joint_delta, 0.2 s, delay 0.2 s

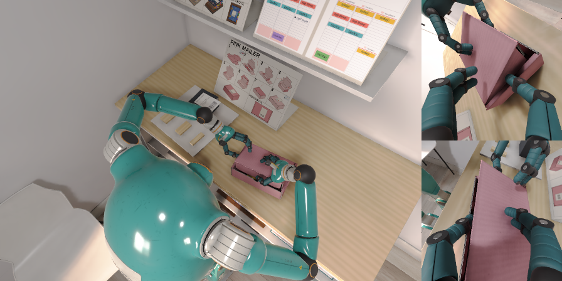R joints 33 40 -12 118 82 -86 27, 393 -100 109, 1 71 -70, 94 24 25, 57, tips 0 -38 146, 12 30 146, -12 42 147. L joints 60 59 -58 120 79 -39 17, 410 12 108, 14 -76 -64, -61 44 -66, 48, tips 0 32 144, 12 -33 147, -12 -33 147. Torso joints 460. Base. Camera -91 -382 1190, 35 42 -84, 66 -74 -9

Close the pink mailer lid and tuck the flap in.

R500499499504499497524497t500500500i500506501m500496500 L501511506511504494504520t500520502i500501500m500500500 T499 B500500500
